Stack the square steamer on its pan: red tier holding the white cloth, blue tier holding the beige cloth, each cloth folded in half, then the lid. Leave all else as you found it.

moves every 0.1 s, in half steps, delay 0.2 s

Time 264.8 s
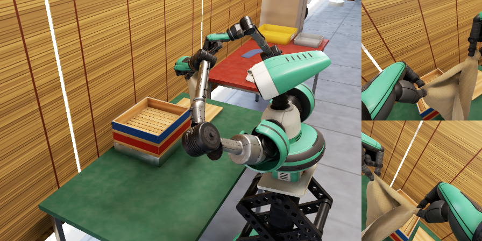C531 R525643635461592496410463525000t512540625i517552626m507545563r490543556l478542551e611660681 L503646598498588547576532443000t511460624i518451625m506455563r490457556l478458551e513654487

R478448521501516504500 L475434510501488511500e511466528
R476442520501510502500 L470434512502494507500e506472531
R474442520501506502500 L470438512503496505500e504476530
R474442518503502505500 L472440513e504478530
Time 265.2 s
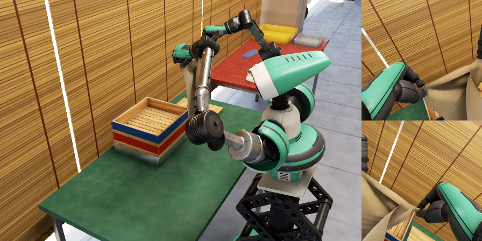C531 R521632639459591501415461536000t512540625i517552626m507545563r490543556l478542551e606654676 L497632599489587547578537450000t511460624i518451625m506455563r490457556l478458551e515646493

R476446518 L474444511503498503500e504480530
R482456514501500504500 L479456509e504484524
R487470509 L486470506501498502500
R495484505 L493484502
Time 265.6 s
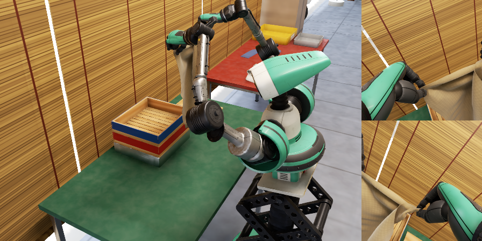C531 R515620643457590502416459537000t512540625i517552626m507545563r490543556l478542551e602649672 L491620602487587548578539451000t511460624i518451625m506455563r490457556l478458551e516642499

L498496499501500502500
hold
hold
hold
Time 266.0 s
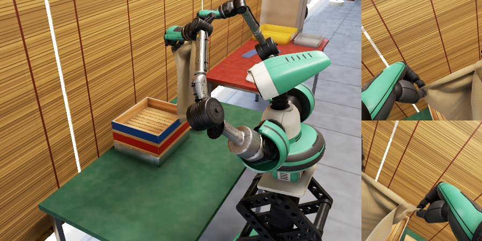C531 R514619644456590502417459536000t512540625i517552626m507545563r490543556l478542551e602648671 L491619602486586549578540452000t511460624i518451625m506455563r490457556l478458551e517641500

hold
hold
hold
hold
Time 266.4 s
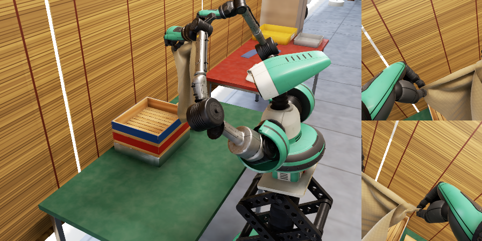C531 R514619644456590502417458537000t512540625i517552626m507545563r490543556l478542551e602648671 L491619602485586549578540452000t511460624i518451625m506455563r490457556l478458551e517641500

hold
hold
hold
hold
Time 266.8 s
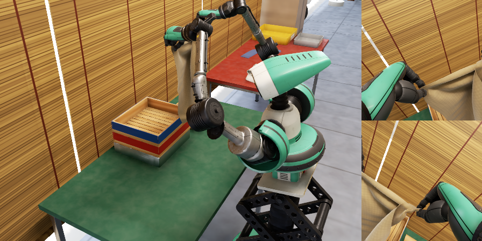C531 R514619644456590502417458537000t512540625i517552626m507545563r490543556l478542551e602648671 L491619602485586549578540452000t511460624i518451625m506455563r490457556l478458551e517641500

hold
hold
hold
hold
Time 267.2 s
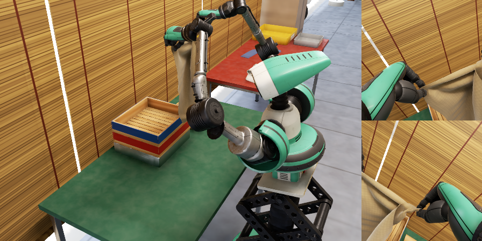C531 R514619644456590502417458537000t512540625i517552626m507545563r490543556l478542551e602648671 L491619602485586549578540452000t511460624i518451625m506455563r490457556l478458551e517641500

hold
hold
hold
hold
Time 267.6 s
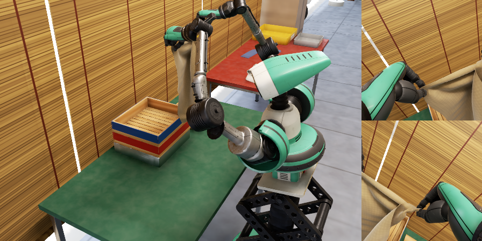C531 R514619644456590502417458537000t512540625i517552626m507545563r490543556l478542551e602648671 L491619602485586549578540452000t511460624i518451625m506455563r490457556l478458551e517641500

hold
hold
hold
hold
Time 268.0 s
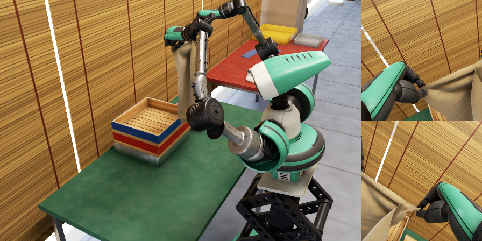C531 R514619644456590502417458537000t512540625i517552626m507545563r490543556l478542551e602648671 L491619602485586549578540452000t511460624i518451625m506455563r490457556l478458551e517641500

hold
hold
hold
hold
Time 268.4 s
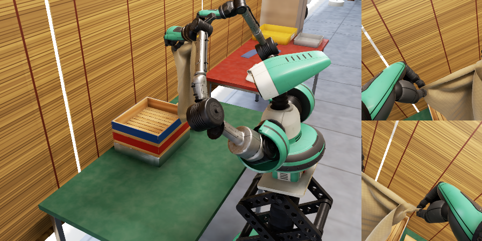C531 R514619644456590502417458537000t512540625i517552626m507545563r490543556l478542551e602648671 L491619602485586549578540452000t511460624i518451625m506455563r490457556l478458551e517641500

hold
hold
hold
hold
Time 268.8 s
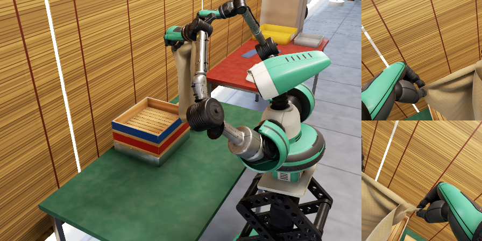C531 R514619644456590502417458537000t512540625i517552626m507545563r490543556l478542551e602648671 L491619602485586549578540452000t511460624i518451625m506455563r490457556l478458551e517641500

hold
hold
hold
hold
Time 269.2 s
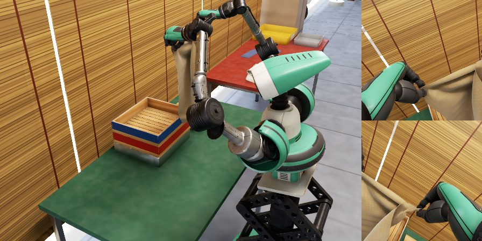C531 R514619644456590502417458537000t512540625i517552626m507545563r490543556l478542551e602648671 L491619602485586549578540452000t511460624i518451625m506455563r490457556l478458551e517641500

hold
hold
hold
hold
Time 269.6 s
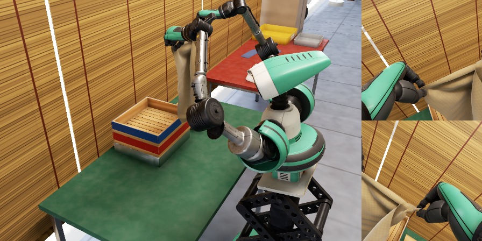C531 R514619644456590502417458537000t512540625i517552626m507545563r490543556l478542551e602648671 L491619602485586549578540452000t511460624i518451625m506455563r490457556l478458551e517641500

hold
hold
hold
hold
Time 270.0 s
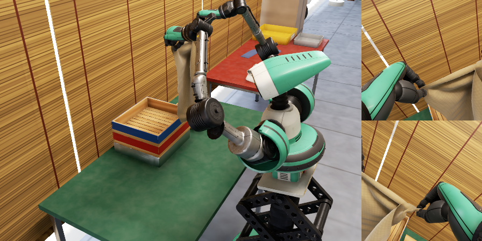C531 R514619644456590502417458537000t512540625i517552626m507545563r490543556l478542551e602648671 L491619602485586549578540452000t511460624i518451625m506455563r490457556l478458551e517641500

hold
hold
hold
hold
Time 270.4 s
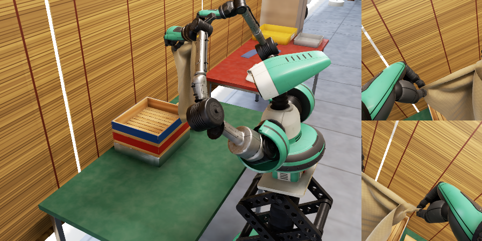C531 R514619644456590502417458537000t512540625i517552626m507545563r490543556l478542551e602648671 L491619602485586549578540452000t511460624i518451625m506455563r490457556l478458551e517641500

hold
hold
hold
hold
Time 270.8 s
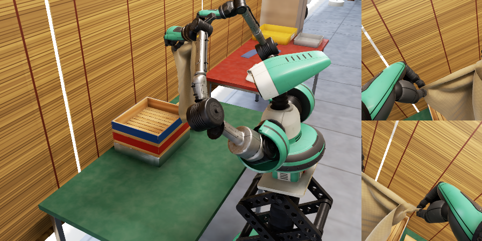C531 R514619644456590502417458537000t512540625i517552626m507545563r490543556l478542551e602648671 L491619602485586549578540452000t511460624i518451625m506455563r490457556l478458551e517641500

hold
hold
hold
hold
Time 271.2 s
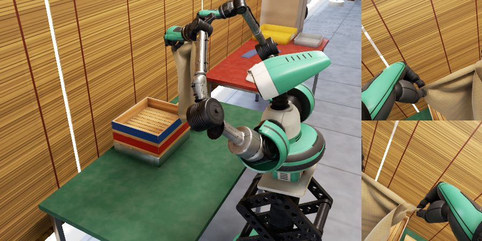C531 R514619644456590502417458537000t512540625i517552626m507545563r490543556l478542551e602648671 L491619602485586549578540452000t511460624i518451625m506455563r490457556l478458551e517641500

hold
hold
hold
hold
hold
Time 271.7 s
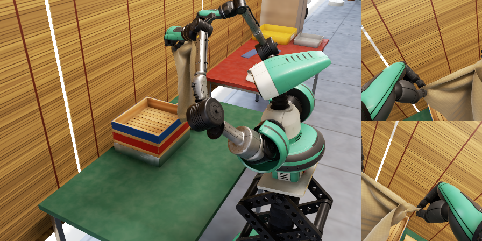C531 R514619644456590502417458537000t512540625i517552626m507545563r490543556l478542551e602648671 L491619602485586549578540452000t511460624i518451625m506455563r490457556l478458551e517641500

hold
hold
hold
hold
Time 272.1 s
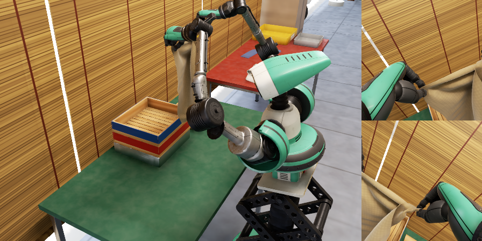C531 R514619644456590502417458537000t512540625i517552626m507545563r490543556l478542551e602648671 L491619602485586549578540452000t511460624i518451625m506455563r490457556l478458551e517641500

hold
hold
hold
hold
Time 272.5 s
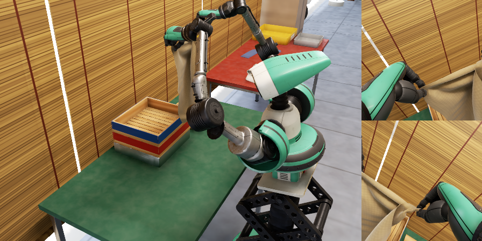C531 R514619644456590502417458537000t512540625i517552626m507545563r490543556l478542551e602648671 L491619602485586549578540452000t511460624i518451625m506455563r490457556l478458551e517641500

R507512496 L509512498499500498500t505484495
R513528489501500498500t504516494i502485494 L516528494t505485495i501514494
R519546483499500496500 L525546490497502495500i501513494
R525560476498500493500e521520520 L532560488495504495500
R528570473496498493500t504516495i502486495e525526523 L539568488493506494500i497510495
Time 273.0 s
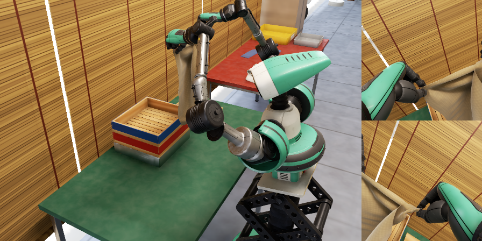C531 R517625642457590502416460537000t512540625i516552626m507545563r490543556l478542551e603651673 L494625601487587548578538451000t511458624i522453625m506455563r490457556l478458551e516643497

R530574473494494492500e522532525 L541570488493508494500t506488496
R525572476492490492500e521532522 L536560491490516497500
R518564480490486491500 L530548496489524501500t508489497
R512554487488484492500 L521532500491528502500
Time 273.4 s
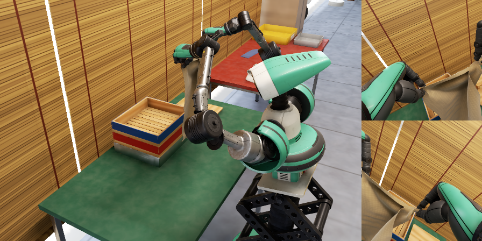C531 R523641636462592497413465535000t512539625i517551626m507545563r490543556l478542551e609657679 L502640599493590544575534444000t508457623i518451625m506455563r490457556l478458551e514649491

R507542491487482494500 L513518499491530504500e494514492
R504536495487482494500 L512512501491530504500e494508498
R504536495487484494500t504516495 L512512501491528504500e493508502
R502536494487484494500 L512512501492530506500
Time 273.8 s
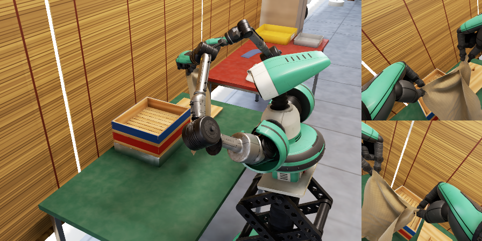C531 R525652633468593483407473525000t512539625i517551626m507545563r490543556l478542551e612665683 L506645599500593538558531425000t508456623i518452625m506455563r490457556l478458551e513652490

R502536494487482496500 L510512501492530506500
R502534494487482496500 L510512501491528504500
R504536495489484495500 L512512501491528504500
R504536493489484495500 L512512501493530504500
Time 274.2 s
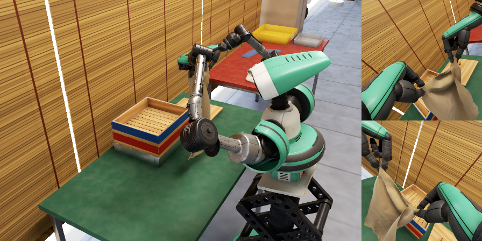C531 R526659631473592471404477517000t512540625i517551626m507545563r490543556l478542551e615672685 L509648599503595532542528413000t508456623i518452625m506455563r490457556l478458551e511655491

R504536493487482496500 L512512501492530506500
R502536492487482496500 L512514503490528506500
R502538494487484496500 L513512504491528504500
R502536494489484495500 L512512503491528504500e494500515
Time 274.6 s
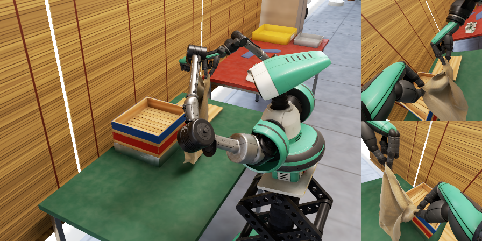C531 R527668629481589459402482505000t512540625i517551626m507545563r490543556l478542551e618678687 L512651599505597524518523404000t507456623i518452624m506455563r490457556l478458551e508656494

R502534492489484495500 L512510503493528504500
R502530492489484495500 L514508502493528504500
R502528492491484495500 L512508501493526504500
R500526492493486496500 L511508505493524504500
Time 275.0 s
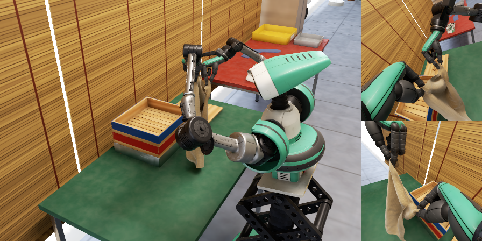C531 R527675627490586449401485495000t512540625i517551626m507545563r490543556l478542551e619683688 L514654599506598517496517402000t507456623i518452624m506455563r490457556l478458551e507657498

R500524492493486494500 L511508505492524506500
R500522492493486494500 L511506505492524506500
R500522492493486494500e494508500 L511506505493524504500
R501522490495486495500e492506500 L513506506493522504500e498494522
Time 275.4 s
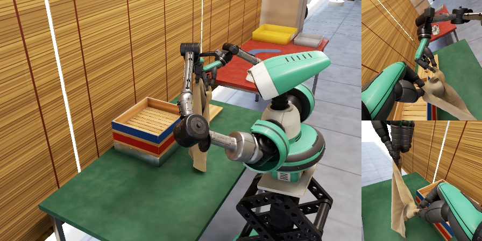C531 R528680625499583444402489485000t512540625i517551626m507545563r490543556l478542551e618687688 L516655600504599510478511403000t507456623i518452624m506455563r490457556l478458551e505657503

R501520490495486495500e490508499 L511506505493522504500e498494522
R501520490495486495500 L511504505493524504500e499490525
R500522492496486493500 L511504505493524504500i501511496e497498526
R500522492494486492500 L513504506492522506500e496500528
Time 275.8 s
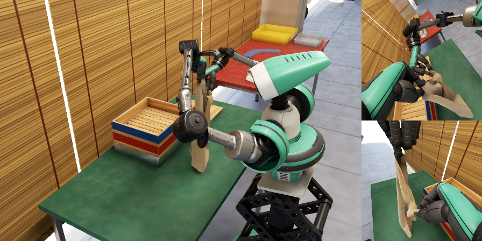C531 R528684623507581442403492476000t512540625i517551626m507545563r490543556l478542551e616688688 L518657601503600505463506407000t507456623i518452624m506455563r490457556l478458551e504656508

R501522490493486494500 L511506505494522507500e497500526
R501520490495486495500 L511506505495522505500e499496525
R501520490495486495500 L511504505493522504500t509489497i502511495e501494527
R501520490495486495500 L511504505493524504500
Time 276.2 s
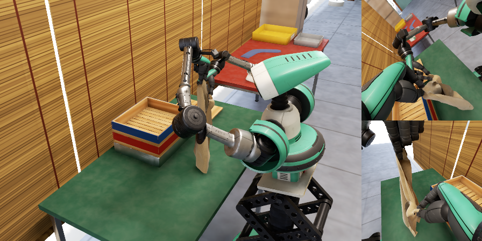C531 R529689620519578440407496465000t512540625i517551626m507545563r490543556l478542551e613691687 L521658602498600499446499416000t507456623i517453624m506455563r490457556l478458551e504655514

R500522492495488495500 L513506506493524504500
R501522490495488495500 L513508506492522506500
R501522490495486495500 L511504505492522506500
R501522490496486493500 L511504505493522504500
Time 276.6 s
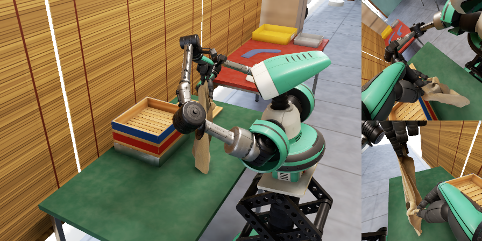C531 R529694619527575439410497457000t512540625i517551626m507545563r490543556l478542551e610694686 L523659603494600495434492425000t507456623i517453624m506455563r490457556l478458551e504654521

R501520490495488495500 L511504505495520505500
R500516494495490495500 L510504503495516505500
R502510494497492497500 L508502502495512503500
hold
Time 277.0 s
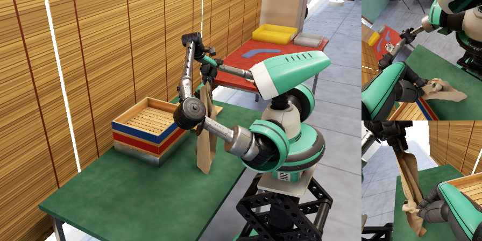C531 R529698617536571440414500448000t511540625i517551626m507545563r490543556l478542551e606697685 L525661604489599491423486437000t507455623i518453624m506455563r490457556l478458551e505654526

L502500499500502500500
R500500500
hold
hold
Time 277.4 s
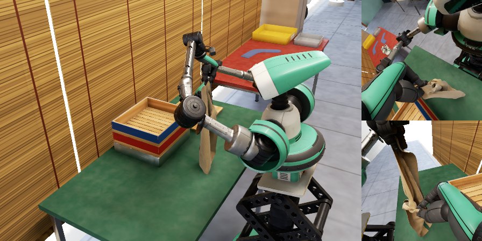C531 R530698616537571440415500447000t511540625i517551626m507545563r490543556l478542551e605697685 L526661604489599491422486439000t507455623i518453624m506455563r490457556l478458551e505654527

hold
L500498500
hold
hold
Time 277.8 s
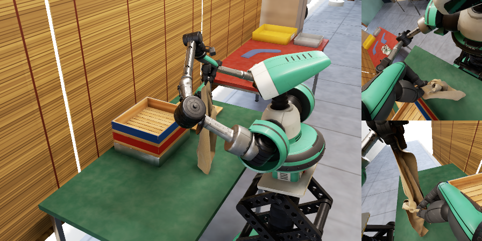C531 R530698617537571440415500448000t511540625i517551626m507545563r490543556l478542551e605697685 L525661604489599491422486439000t507455623i518453624m506455563r490457556l478458551e505654527

hold
hold
hold
hold
hold
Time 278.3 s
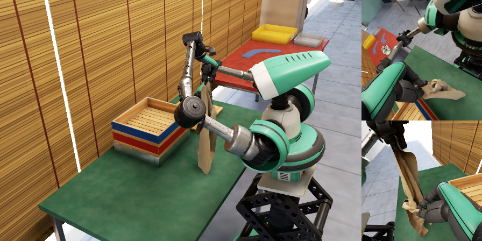C531 R530698617537571440415500448000t511540625i517551626m507545563r490543556l478542551e605697685 L525661604489599491422486439000t507455623i518453624m506455563r490457556l478458551e505654527

hold
Ri502487495
Rt504507497i501495498m500500502r500499502l500499501
Rt503491500i499511501m500499507r500497504l501498503
Rt504479500i499522500m500500508r500498508l501498507
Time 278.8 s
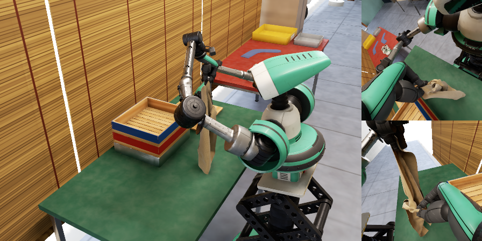C531 R530698617537571440415500448000t511540625i516552626m507545563r490543556l478542551e605697685 L526661604489599491422486439000t507455623i518453624m506455563r490457556l478458551e505654527

Rt503477499i498525499m500500506r500499505l500499505
Rt501484499i499517499r500500503
Rt500494499i500506499m500500502r500500502l500500502
Ri500501500m500499503
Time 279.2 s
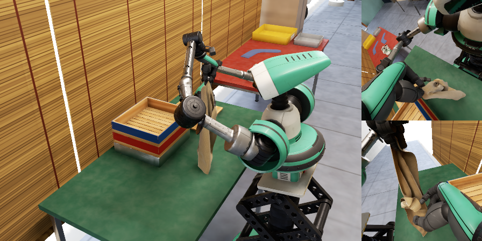C531 R530698617537571440415500448026t515519624i515576625m507544571r490541563l478540557e605697685 L526661604489599491422486439000t507455623i518453624m506455563r490457556l478458551e505654527

R499498502r500500502
R493498517502500501500r500500502l501500501
R487498534504502501500
R480500549504502501500 L500500500
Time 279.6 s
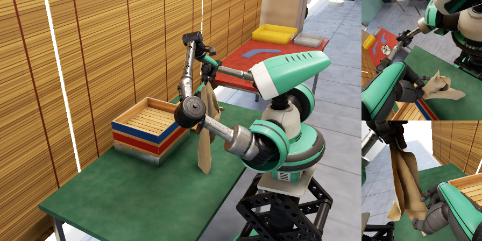C531 R529698618537571440415500448028t515517624i515577625m507543574r490540565l479539559e605697685 L526661604489599491422486439000t507455623i518453624m506455563r490457556l478458551e505654527

R478500556506502502500
R479498552505502504500
R482498543503502503500
R491498525502502501500
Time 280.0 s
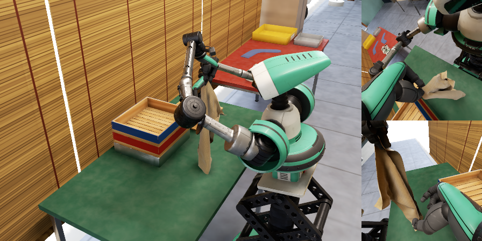C531 R524698630534574442414500449028t515517624i515577625m507543574r490540566l479539559e604696685 L525661604489599491422486439000t507455623i518453624m506455563r490457556l478458551e505654527

R498498508
hold
hold
hold
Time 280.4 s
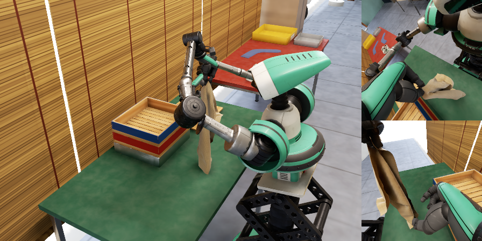C531 R523698633534574442413500450028t515517624i515577625m507543574r490540566l479539559e604696685 L525661604489599491422486439000t507455623i518453624m506455563r490457556l478458551e505654527

hold
hold
hold
hold
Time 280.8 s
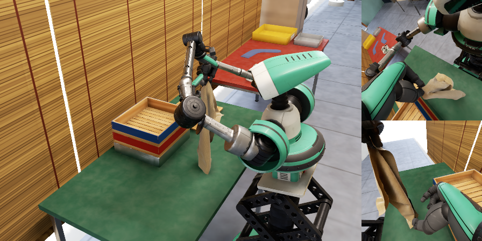C531 R523698632534574442413500450028t515517624i515577625m507543574r490540566l479539559e604696685 L525661604489599491422486439000t507455623i518453624m506455563r490457556l478458551e505654527

hold
R500500500
hold
hold
